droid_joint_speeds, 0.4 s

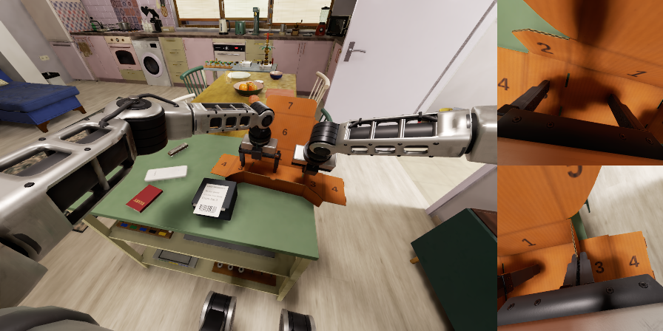R joints 98 23 -117 92 68 -60 85, 551 -99 42, 46 -4 -89, -10 -100 -1, 3. L joints 86 11 -101 58 89 -74 43, 566 65 15, 8 -1 -100, -9 -100 0, 110. Torso joints 207. Base. Camera 117 16 433, 72 14 -68, 19 -98 0

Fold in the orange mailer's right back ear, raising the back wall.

[-0.10, -0.01, -0.04, 0.07, -0.16, 0.01, 0.20, 0.97, 0.00, 0.00, 0.00, 0.00, 0.00, 0.00, 0.00, 0.00, 0.000, 0.000, 0.000, 0.000]
